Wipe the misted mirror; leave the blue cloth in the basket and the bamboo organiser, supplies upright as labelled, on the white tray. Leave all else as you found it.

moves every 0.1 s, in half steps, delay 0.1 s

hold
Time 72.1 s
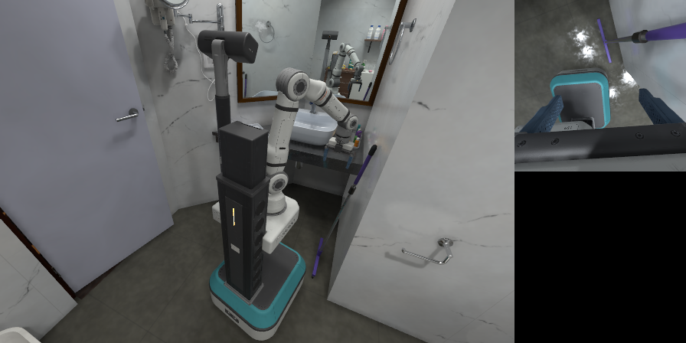C534 R610643485500600500581500441110e535540451

E508496
E525488
E540480
E539481
hold
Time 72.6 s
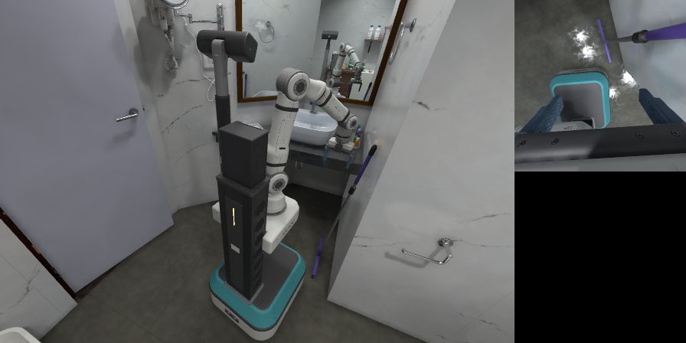C534 R610643485500600500581500441110e535540451

hold
hold
hold
hold
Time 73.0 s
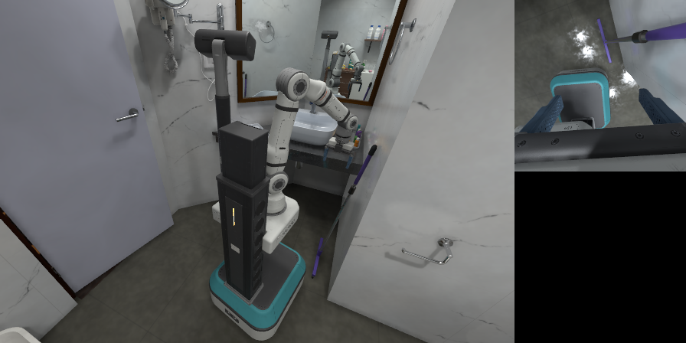C534 R610643485500600500581500441110e535540451

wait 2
R480496509500494500470
R459494521500490500500
R434488535500484500500
R418486544500478500500
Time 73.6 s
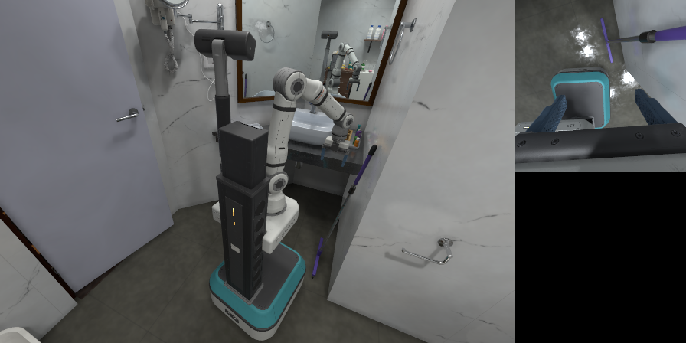C534 R602642489500600500585500447090e530540449

R408484550500476500500
R406486551501476502500
R406486551501476502500
R405484549501476502500
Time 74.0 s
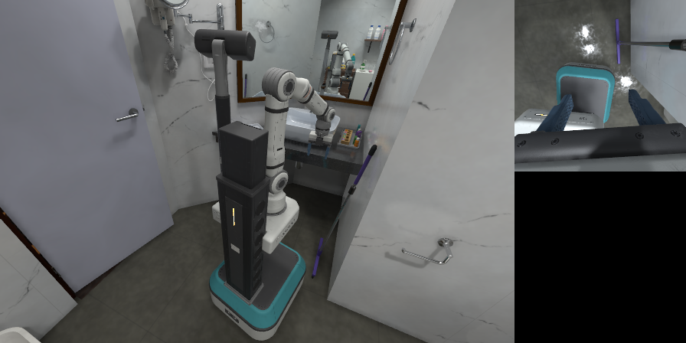C534 R582639499501600500593499462080e521540443

R405484549501474502500
R406486551501474502500
R406486551501476502500
R406486551501476502500
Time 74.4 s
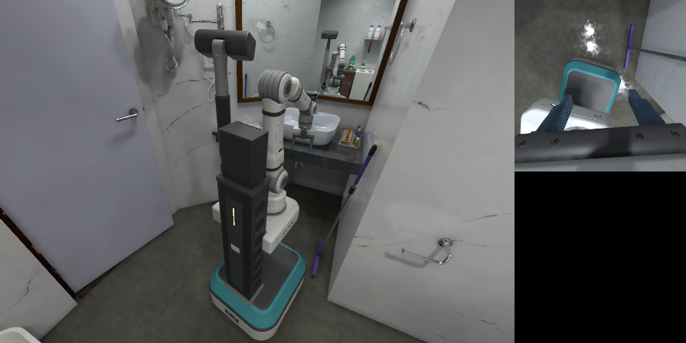C534 R562636510501600500598499480080e519540437

R406484551501476502500
R406484553501476502500
R406484551501474502500
R406486551501474502500
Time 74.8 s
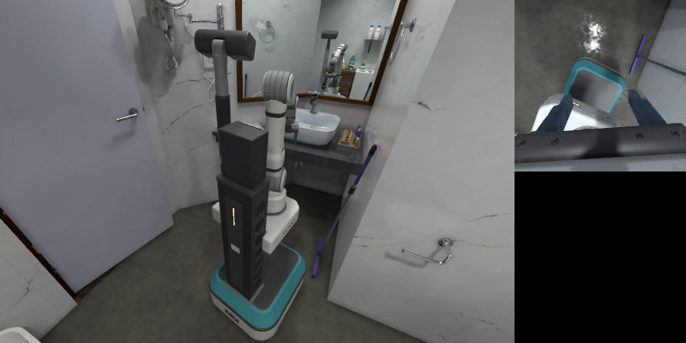C534 R542633520501600500600499498080e522540437

R406486551501476502500
R406486553501476502500
R406486553501476502500
R411486549501478502500
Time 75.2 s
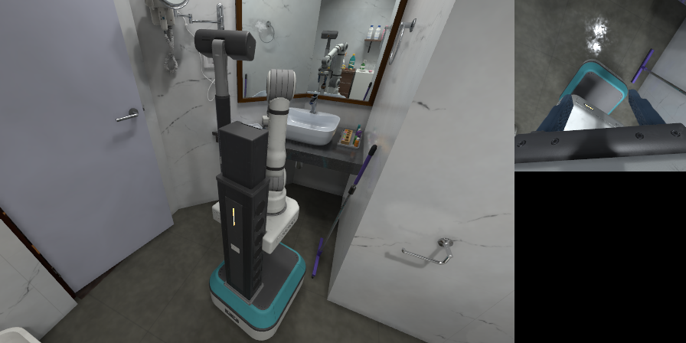C534 R523630531501600500599499515080e524539444

R429490538501482502500
R450492527501486502500
R476496515
R492498507
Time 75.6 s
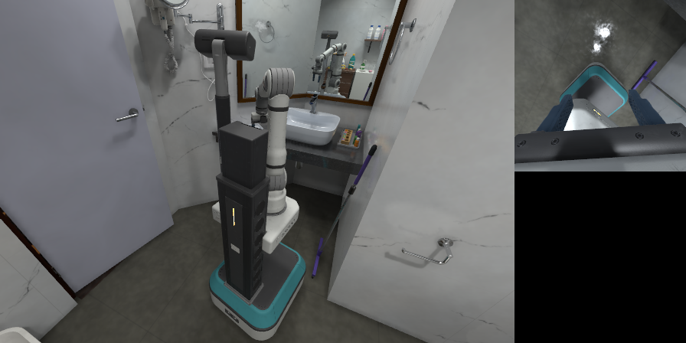C534 R512628536501600500597499525080e523540450

hold
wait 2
B500500506
B500500516
B500500530
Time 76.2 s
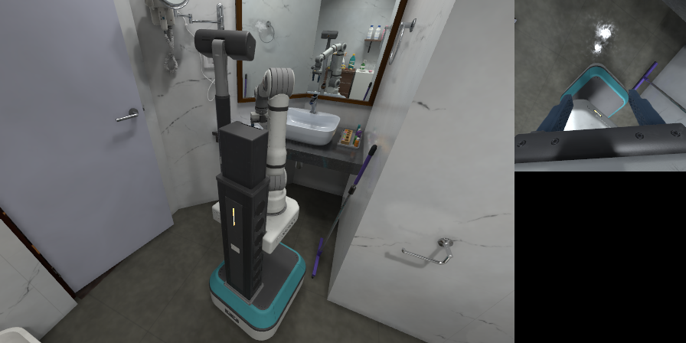C534 R511628537500600500597500525080e523540450

R497500499 B500500545
B500500560
B501501574
R498500501 B502501587
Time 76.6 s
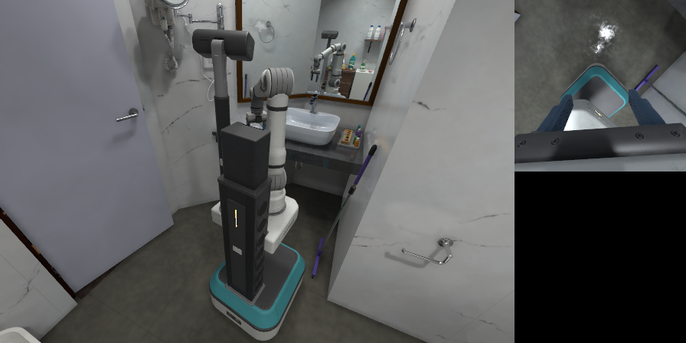C534 R504628536500600500595500532080e522540450

R498500500500498500500 B502501599
B502501607
B502501614
B501501617
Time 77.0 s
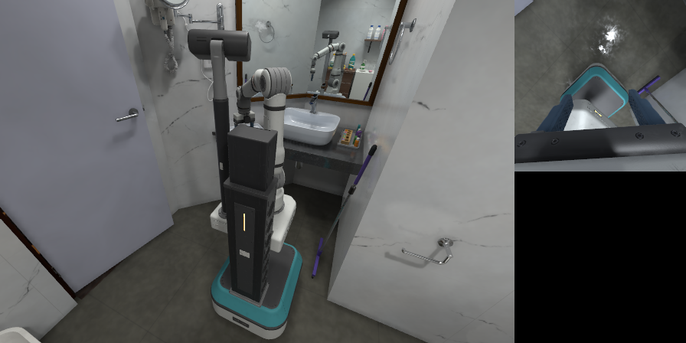C534 R483628531500600500586500552080e518540451

R500500498 B500501618
R500498496 B501503617
B501503610
B498500602
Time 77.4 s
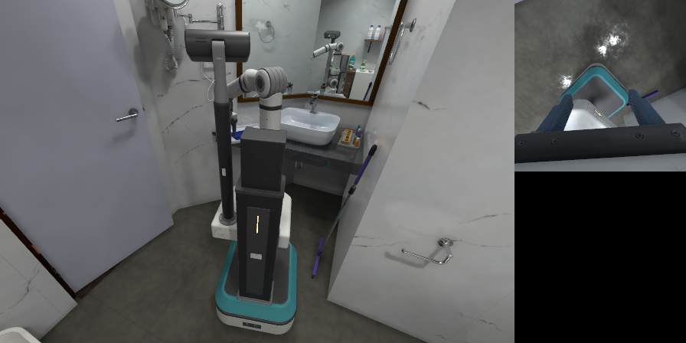C534 R460628522500600500571500571080e514540452

B500504592
B499502582
B498501571
R503498499 B500504559
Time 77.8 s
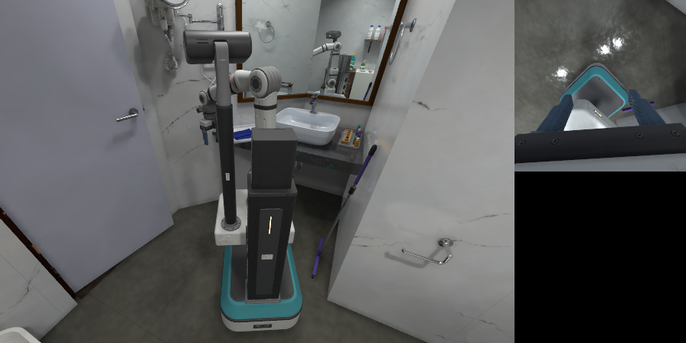C534 R446628510500600500557500582080e511540451

B499502545
B498502532
R499500502500502500500 B501503519
B506502507
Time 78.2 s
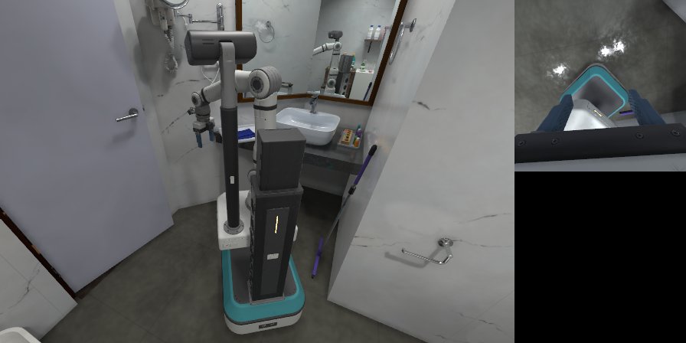C534 R439628503500600500549500587080e510540451

R504498502 B513502496
B520502485
B527501474
R501500503 B534500461
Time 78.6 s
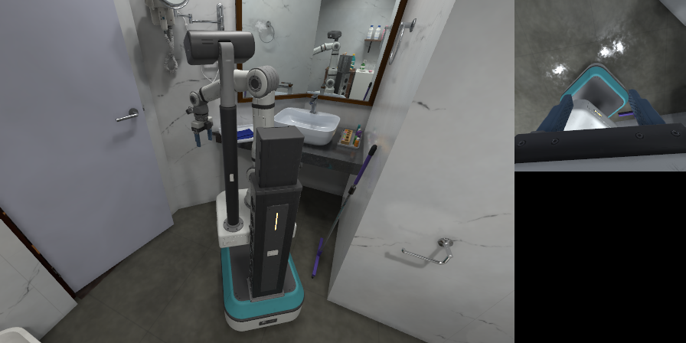C534 R437628507500600500548500588080e508540456

B541499449
B546498440
B551497433
B555495429
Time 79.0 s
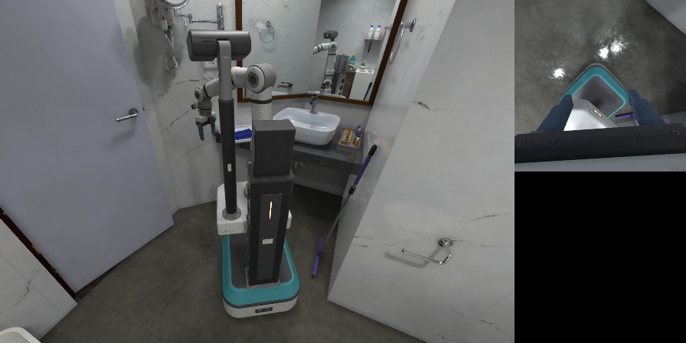C534 R439628531500600500554500584080e507540478

R501502503 B557494428
B558493427
B559492428
B559491430
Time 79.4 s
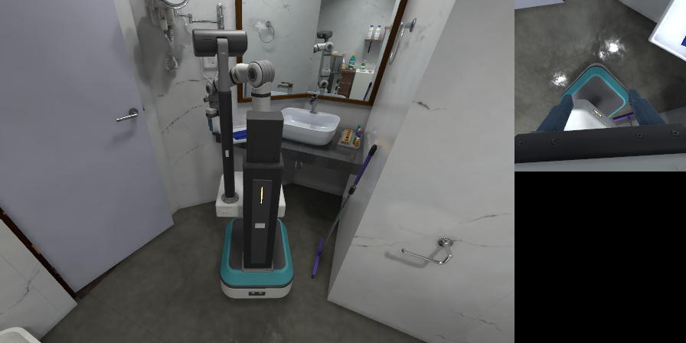C534 R449628565500600500565500576080e509540503

B557490435
B554489440
B551489450
B547488461
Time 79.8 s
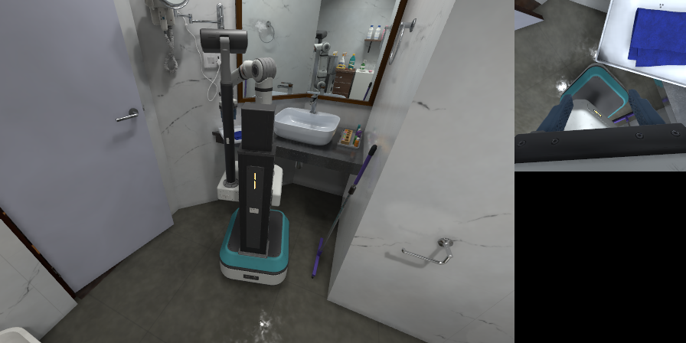C534 R465628598500600500577500564080e514540527

B541488472
B534488481
B527488489
R498498498 B519487494
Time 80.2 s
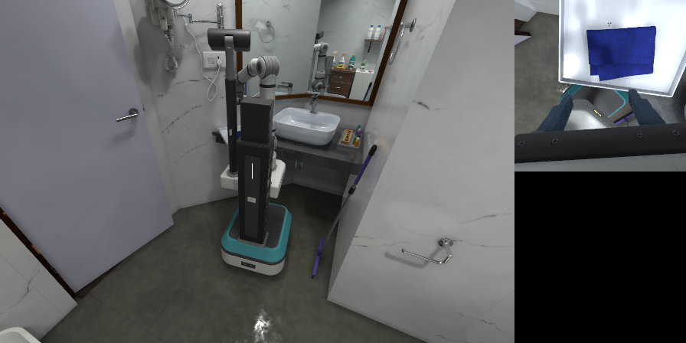C534 R477628617500600500583500557080e518540539

B512487499
hold
hold
hold
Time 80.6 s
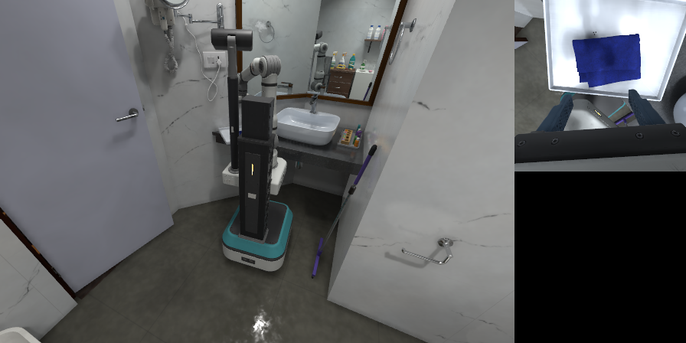C534 R481628624500600500584500555080e520540545

hold
hold
R500500500
hold
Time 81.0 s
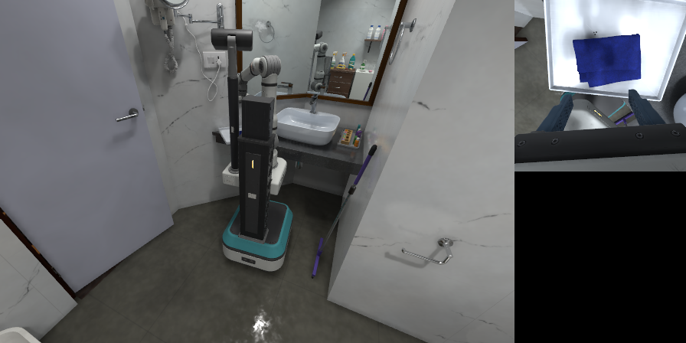C534 R481628624500600500584500555080e520540545

hold
R502518506 B500500500
R504540512500498500500
R508568520
R510584522500496500500
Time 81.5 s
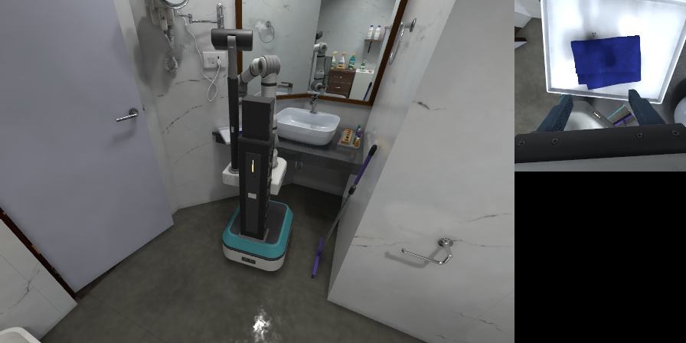C534 R481632626500600500583500555080e519540548

R511592526500496500500
R509592526500496500500
R506588516
R504582508
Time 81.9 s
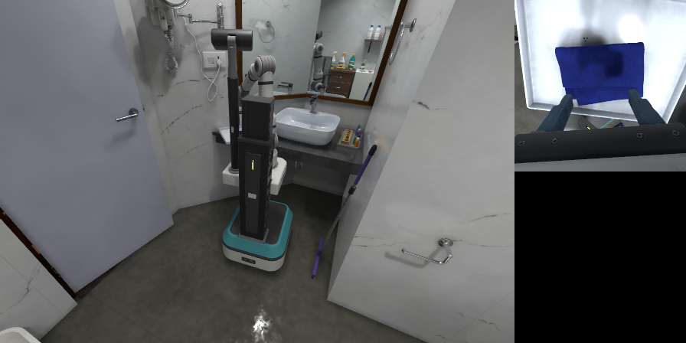C534 R483653631500600499582500558080e512542563

R502564502
R500544500
R500522498
R500508500
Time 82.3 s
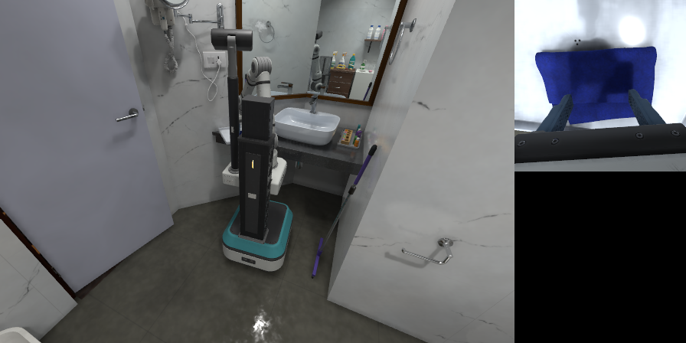C534 R484665631500600500582500558080e510544569

hold
hold
R500500500
R500512500
R500526500
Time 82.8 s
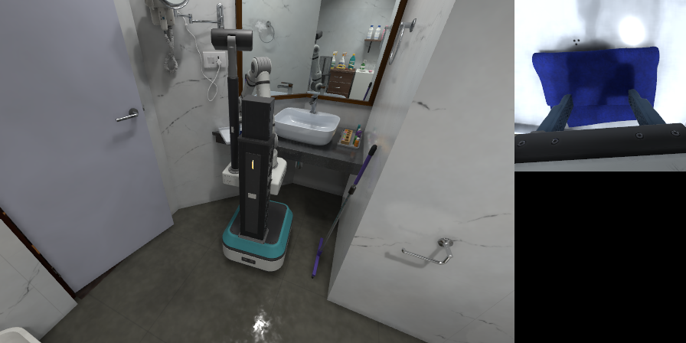C534 R484666632500600500582500558080e509544570

R500528500
R500522498
R500514498
R500510500
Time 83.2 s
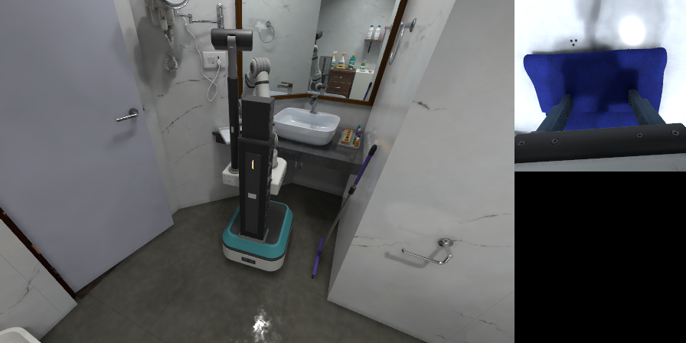C534 R484671632500600500582500558080e508545573

R502508500
R500506500500500500490
R500504498500500500490
R500504500500498500490
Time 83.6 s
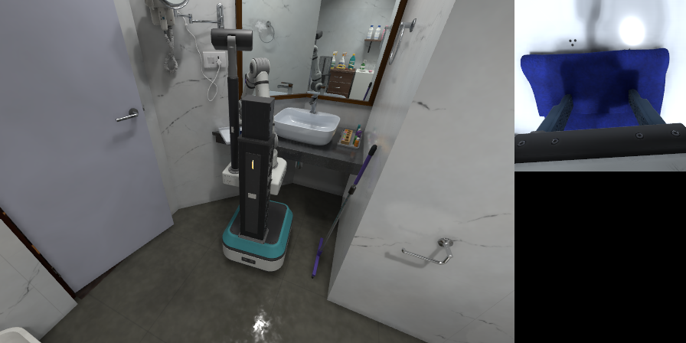C534 R484672632500600500582500557078e508546573

R502504500500498500490
R502504500500500500490
R500506498500500500490
R500504498500500500490
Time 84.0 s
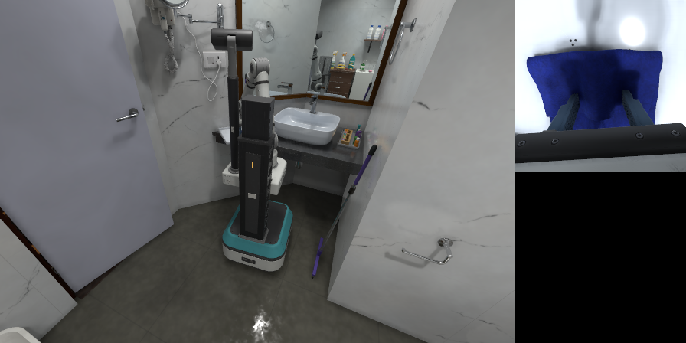C534 R484672632500600500582500558057e508546573

R500504500500500500490
R502504500500500500490
R500504500500500500490
R500506500500500500490
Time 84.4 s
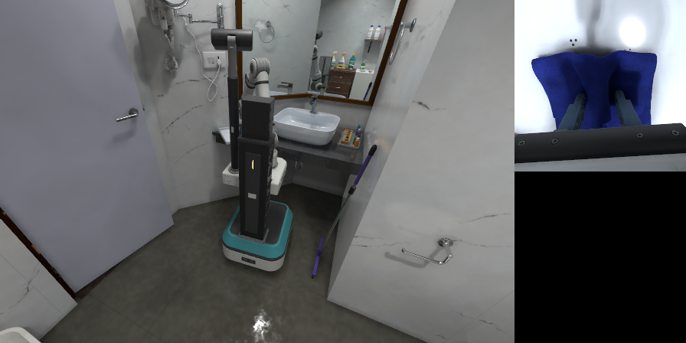C534 R484672632500600500581500558042e508546573

R500504500500500500490
R500504500500500500490
R500506500500500500490
R500504498500500500490
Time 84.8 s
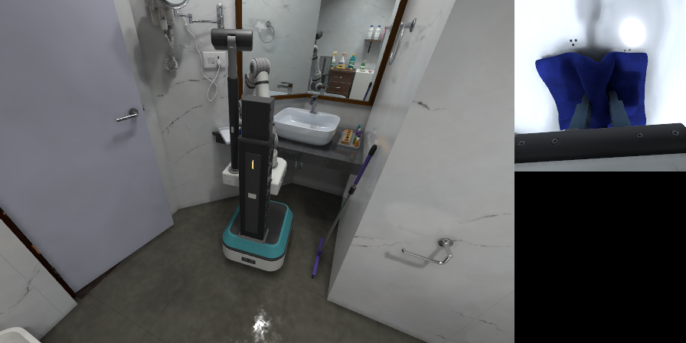C534 R484672632500600500581500558020e508546573

R500504498500500500491
R502504500498500500492
R502504500498500500493
R500506500500500500493
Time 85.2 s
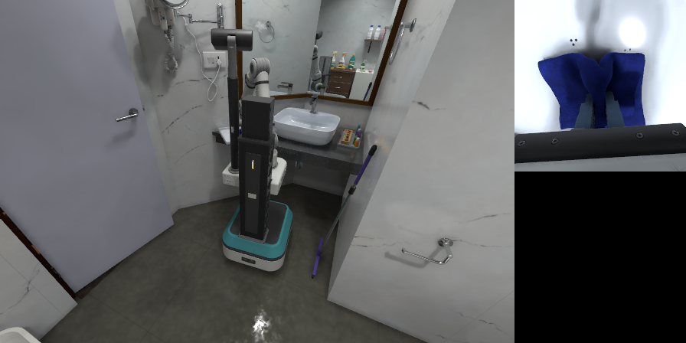C534 R484672632500600500581500558013e508546573

R500506498500500500493
hold
hold
R502480498
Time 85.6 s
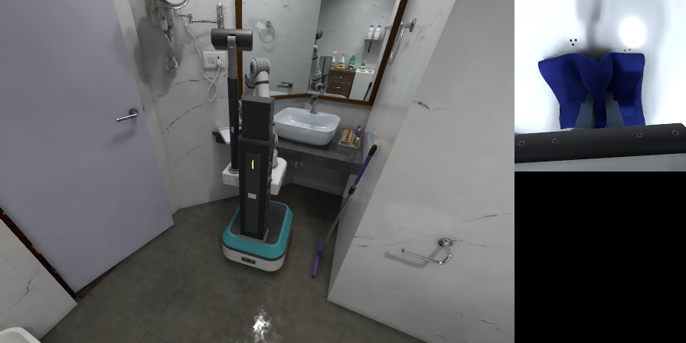C534 R484672632500600500581500558013e508545573

R502452496
R504418492
R504398492502500500500
R504386498506502504500
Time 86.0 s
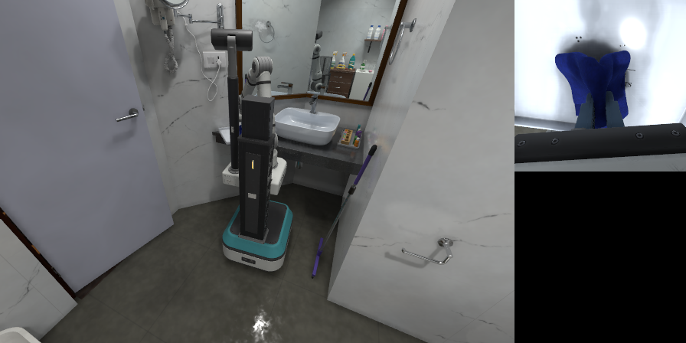C534 R484656630500600501581500558013e513542562

R506386504512502506500
R508386512518504510500
R508386516522504512500
R508386518524504513500
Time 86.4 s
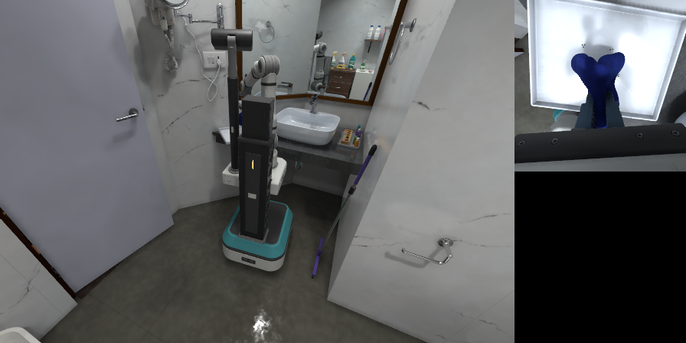C534 R486632632493599513583498556013e520539544

R510386520526504513500
R510386522526504515500
R510384522526506515500
R510384522528506513500
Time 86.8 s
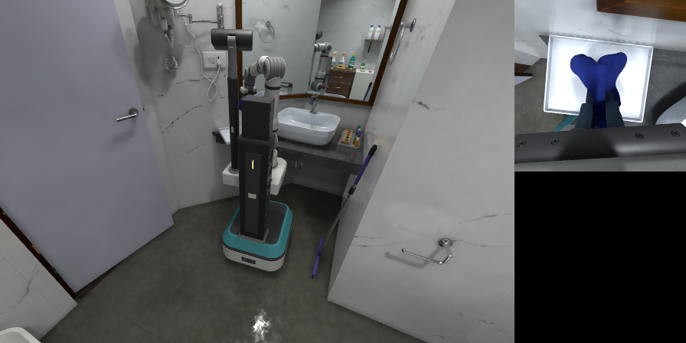C534 R488608636483593532585497553013e525540530

R510384520528504513500
R510384520528504515500
R510384522526506515500
R510382520526506515500
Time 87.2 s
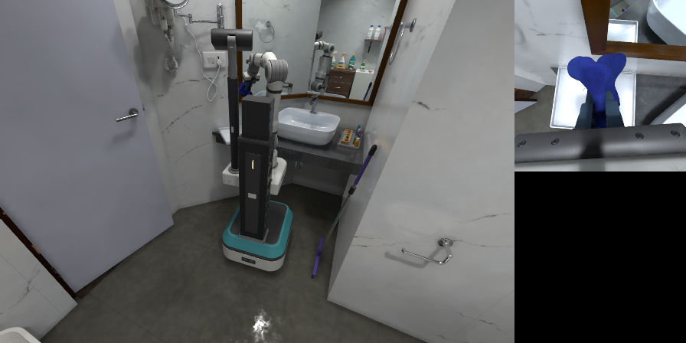C534 R490583640475583550587496549013e527542521

R510382520528504515500
R512380520528504515500
R512382520528506515500
R510382522528506513500
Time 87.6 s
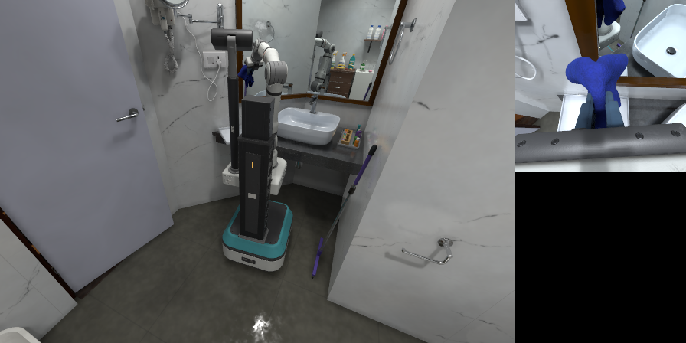C534 R493558644469568566589496546013e526543517

R512380518528506515500
R512380518528506515500
R512380520528506515500
R512380520528504515500
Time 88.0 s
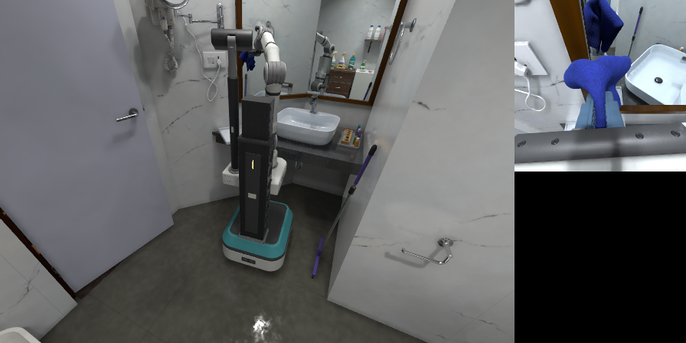C534 R495532647465550579591497542013e524542517

R514380518528504515500
R514380518528506515500
R510380520528506515500
R507394530524504513500
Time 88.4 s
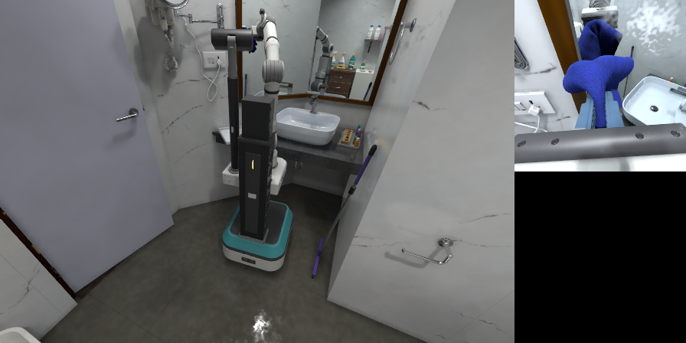C534 R498510650464532588592498539013e523542521

R501410538520504510500
R491432548514502508500
R483448552508502506500
R479464560
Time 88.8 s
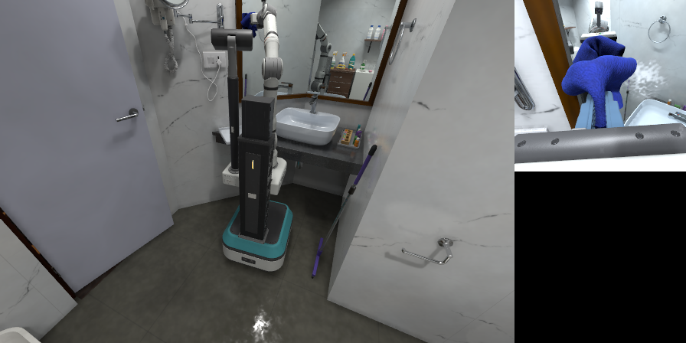C534 R497493658464519591593500537013e522540531

R477474561502500500500
R477480555
R481484544
R489490526
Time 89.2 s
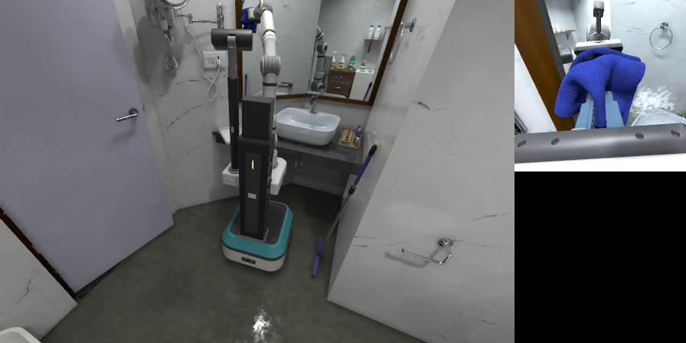C534 R492487671464518592593500537012e521540550

hold
hold
hold
hold
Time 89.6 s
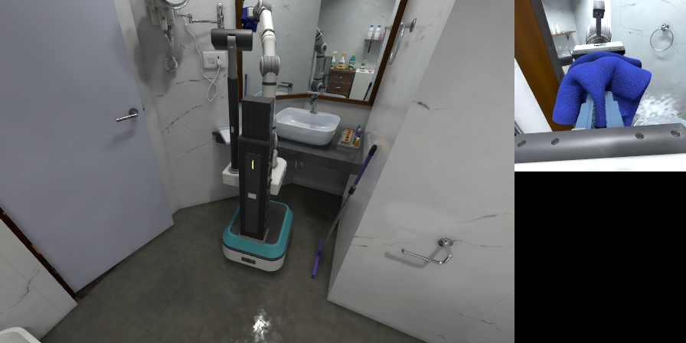C534 R492486672464517592593500537012e520540552

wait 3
R498502508
R496502512
R494502516
R500502502
hold
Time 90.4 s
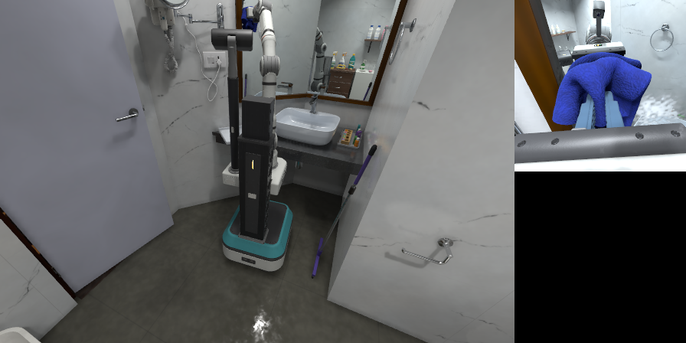C534 R492486672464517592593500537013e520540552

hold
hold
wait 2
R504502506
R520504516
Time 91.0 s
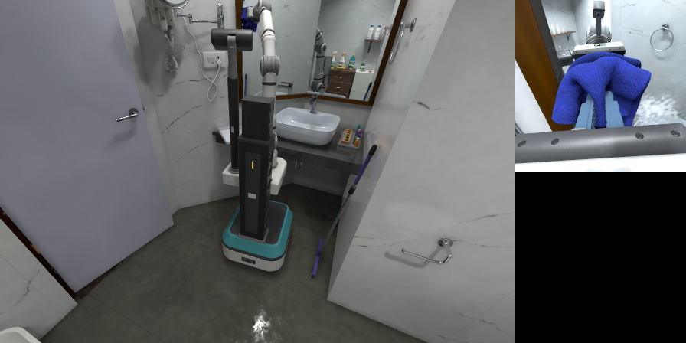C534 R492486672464517592593500537012e520540552

R543504525
R567504535
R581504542
R587504544500502502500
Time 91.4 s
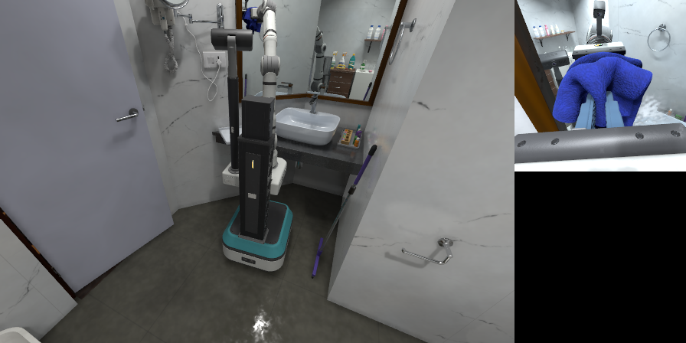C534 R502486676464517591593499537012e522541558

R587504546
R587504546
R583510546
R563528537
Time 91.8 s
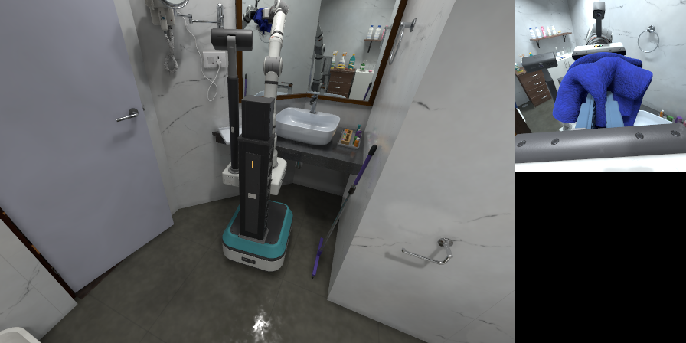C534 R518486682464517592593500537012e526543566

R533546523
R482538502
R438522485
R411508474
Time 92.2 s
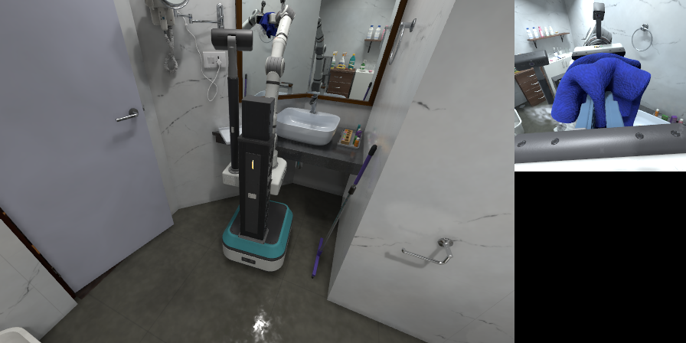C534 R525492685464516592593500537013e527542564

R405504472
R407504474
R405506474
R407510474
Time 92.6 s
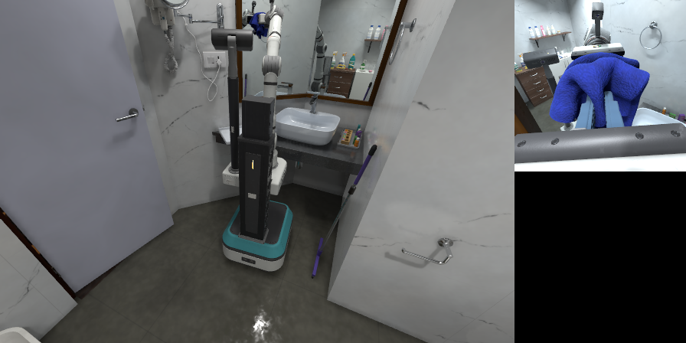C534 R508492678465517592593500536012e522540553

R420516480
R466530497
R520540516
R563532531
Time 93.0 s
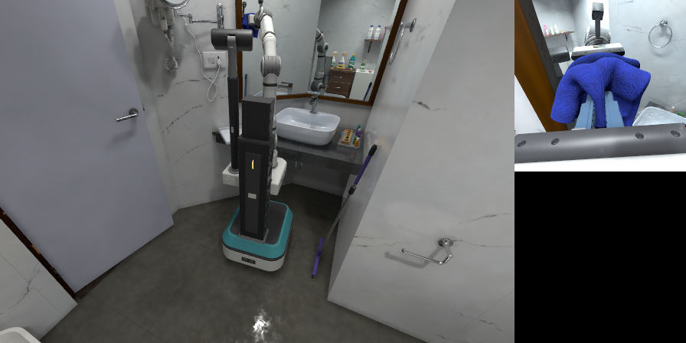C534 R495496673464517592593500536012e521539544

R581516538
R587506542
R587504544
R587504544
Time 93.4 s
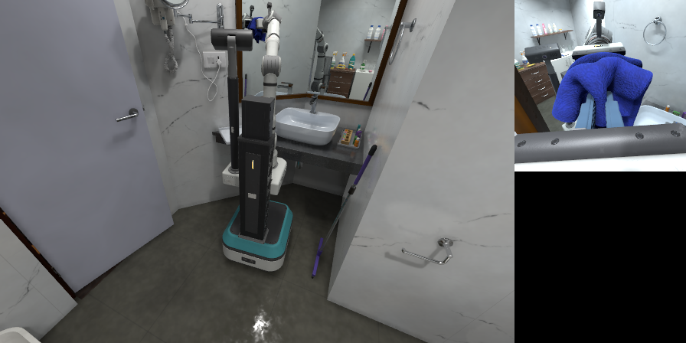C534 R511498680464517592593500537012e523540551

R583508542
R565528537
R535544523
R482538502
